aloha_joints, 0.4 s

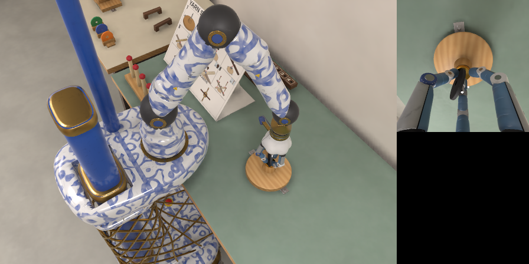R joints 30 24 -9 126 6 31 -7, 339 -225 77, -2 0 -100, 81 -59 -1, 18, tips 0 -18 147, 19 11 146, -10 6 145. Torso joints 586. Base. Camera -177 -639 1103, 29 51 -81, 85 -52 -2
[0.529, 0.416, -0.158, 2.204, 0.096, 0.540, -0.126, 0.12, 0.000, -0.018, 0.147, 0.019, 0.011, 0.146, -0.010, 0.006, 0.145, 0.586, 0.000, 0.000, 0.000]

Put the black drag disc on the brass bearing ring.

[0.527, 0.405, -0.159, 2.204, 0.096, 0.555, -0.125, 0.05, 0.000, -0.011, 0.144, 0.011, 0.006, 0.142, -0.003, 0.002, 0.142, 0.585, 0.000, 0.000, 0.000]
